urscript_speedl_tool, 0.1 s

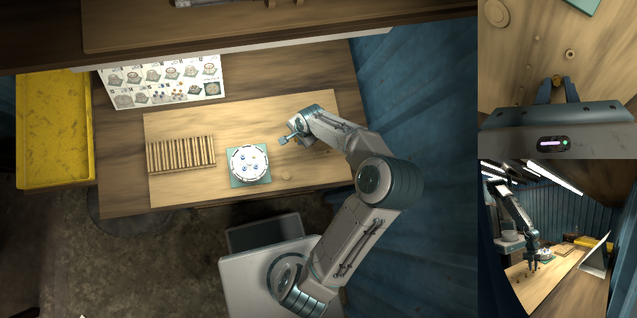R 215 1085 287, 1 100 -1, -61 1 79, 23. Base. Camera 1128, 0 98 19, 100 0 0

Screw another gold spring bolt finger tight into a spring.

speedl(in_tool([0.000, 0.000, 0.000, 0.00, 0.00, 0.00]), a=5)
rq_move(222)
set_base([0.000, 0.000, 0.00])
